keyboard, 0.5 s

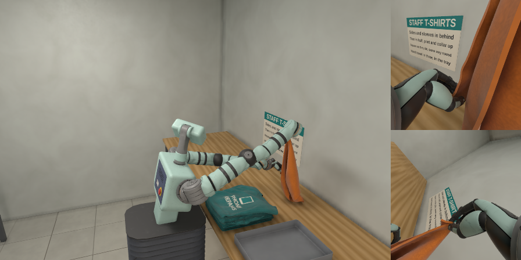R 539 522 1447, 28 86 44, 8 -47 88, 0, tips 14 37 103, 19 48 105, 4 42 102. L 555 776 1511, 78 57 -25, -36 9 -93, 8, tips 13 -31 103, 18 -50 104, 3 -53 105. Base. Camera 960, 0 31 95, 100 1 0

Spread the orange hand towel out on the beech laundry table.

L> x8 thumb 0 -1 0 index -1 2 0 middle 0 2 0
